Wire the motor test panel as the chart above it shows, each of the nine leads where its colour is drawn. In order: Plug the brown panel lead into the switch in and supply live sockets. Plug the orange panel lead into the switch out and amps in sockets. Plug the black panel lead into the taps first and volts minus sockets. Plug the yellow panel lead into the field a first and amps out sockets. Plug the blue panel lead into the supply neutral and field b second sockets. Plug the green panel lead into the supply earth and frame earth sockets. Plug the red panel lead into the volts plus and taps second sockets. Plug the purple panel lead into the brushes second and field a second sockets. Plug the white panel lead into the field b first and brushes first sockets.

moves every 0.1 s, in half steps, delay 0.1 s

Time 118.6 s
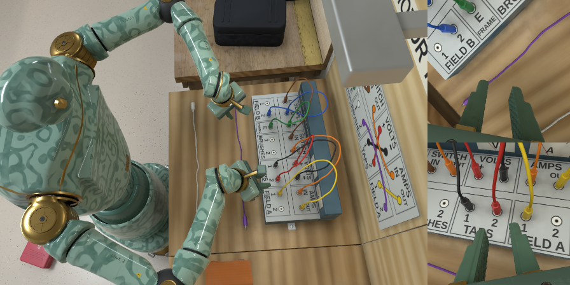C567 R516748319558580517542489410026e455694244 L496746381518597514418523447026e453682436

R477500483472478519500 L493516546527520517500
R481506482472478517500 L493516546527520519500
R481508482474478517500 L495514546527518519500
R483506482474480519500 L495514546527520517497
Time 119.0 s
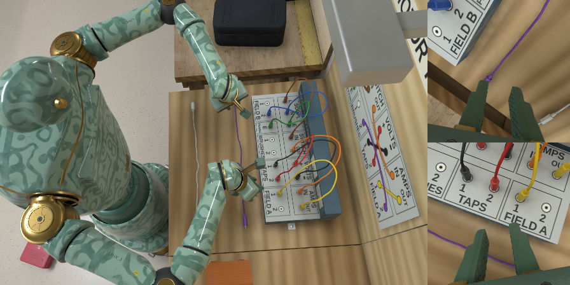C567 R512749315544589509558479422026e457689246 L495750392507595532408519465026e454682434

R483506482474480519500 L495514548527520517500
R481506482474478519500 L497514548527520519500
R481506482474478517500 L498518540525518517500
R483506482474478517500 L500526533524516515500
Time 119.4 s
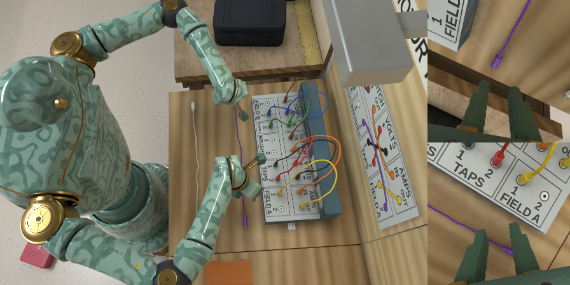C567 R508750311530595496573475437026e459686250 L494753402500587550402511482023e455683431

R483506480474480517500 L504538523520514514500
R483504480472480517500 L508546514516512511500
R483504480472478517500 L509546506513510509500
R483504480474478519500 L508540502509508506500
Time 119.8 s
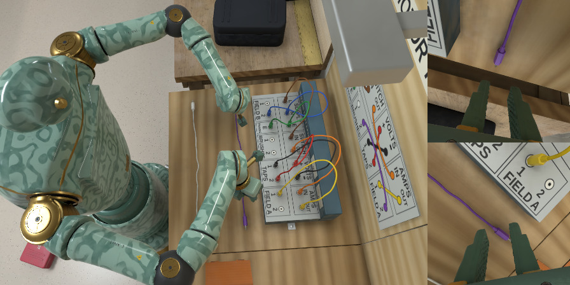C567 R504751307519596481586474455026e461684256 L495762406497579561400502493023e457691425

R483504480474480517500 L504528501506504503500
R483504480474480517497 L502514500502502500500
R483502482474478517500
R485502481472478517500
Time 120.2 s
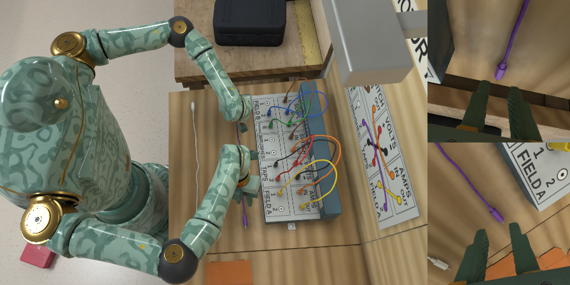C567 R501753302510593464595480475023e463683262 L497767407497577564400500496023e458694423

R487508481474480517500
R491514484476480518500
R498528487477482516500
R507540493477482514500
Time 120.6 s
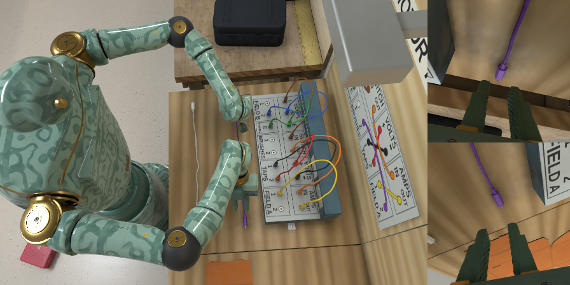C567 R499755299505585448599490493023e464685269 L496767406498577564400500496023e458694423

R513546496481484513500
R513544496484486509500
R509532498491490506500
R504516499495496503500
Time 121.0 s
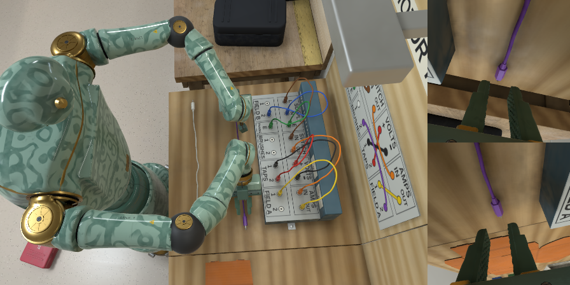C567 R501765298504578437600499505023e465693277 L497767407498577564400500496023e458694423

R502506500498498500500
hold
R498500500500500500500
hold
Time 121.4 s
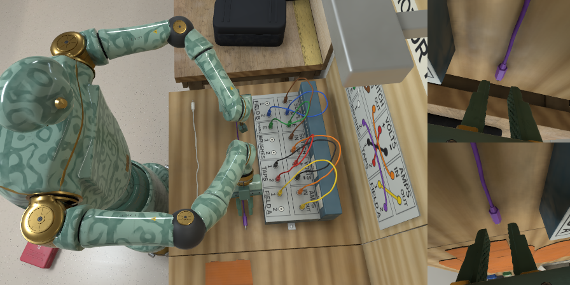C567 R502766298504577436600500506023e465694278 L496767407498577564400500496023e458694423

L500502502
R499510496 L499510506
R498522489500502500500 L498520512
R497530483500504500500 L497532516
R498534481 L499536518
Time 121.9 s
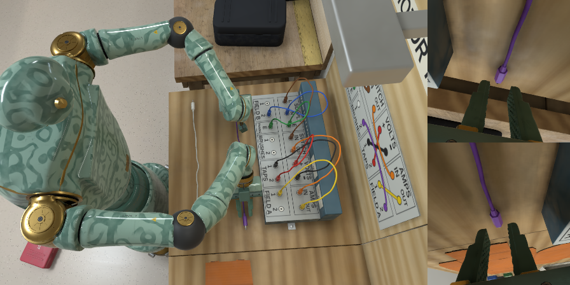C567 R502770296503577436600500505023e465697277 L496771408497577564400500496023e457697424

R499526485 L499528514
R498516489 L498516510
hold
hold
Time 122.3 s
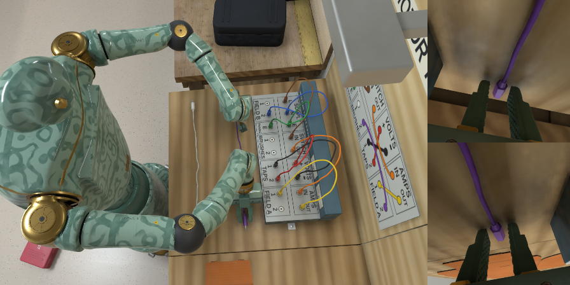C567 R502775293503577436600500505023e464700276 L496776411498577564400500496023e456700425

hold
R500502500500500500477 L500500500500500500477
hold
hold
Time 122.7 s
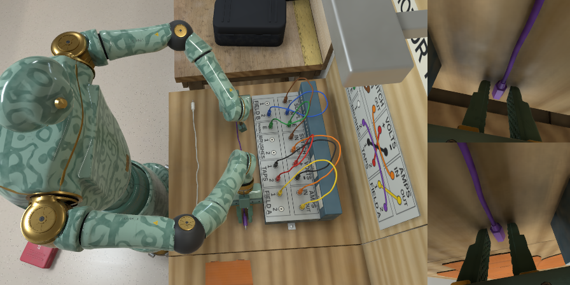C567 R502775293503577436600500505012e464700276 L496776411498577564400500496012e456700425

hold
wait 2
R495490503505502497500 L497488495496496497500
R493476507509506496500 L494474491493494495500
R489454512516510491500 L490454486487492491500
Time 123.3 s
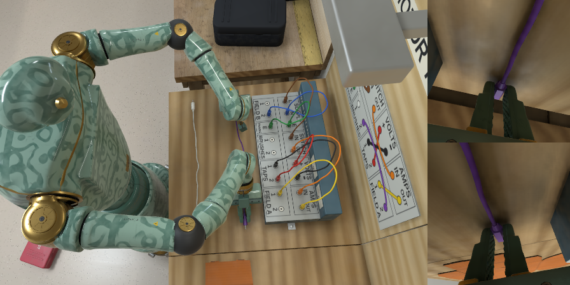C567 R501772294503579438600498503012e464697274 L496774410498578562400502494012e456698427

R484440517521514488500 L487440481480488486500
R488436518523516486500 L491434474477484483500
R495442515525518487500 L498436469474482485500
R505452507527520485500 L507444463473482483500
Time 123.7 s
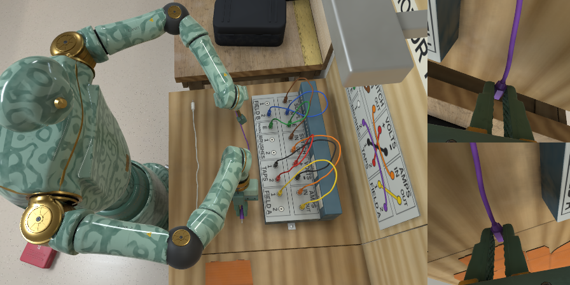C567 R499760298506588452599488490012e463687264 L494760405502588548402512482012e454688434

R512460500530520483500 L516452458473482483500
R515464499530518483500 L521454455473482483500
R516466499530518483500 L523454454473482481500
R516464499528518483500 L521456455473482481500
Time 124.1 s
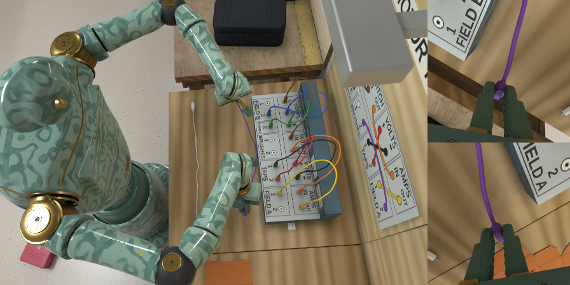C567 R502752298512595472594480472012e460684253 L499750395509595530408520465012e453683436

R516464499528518483500 L523456456471482480500
R516464499528518483500 L523460454471482480500
R519464498530518483500 L524466452471482480500
R519468498530518483500 L524482450471482480500
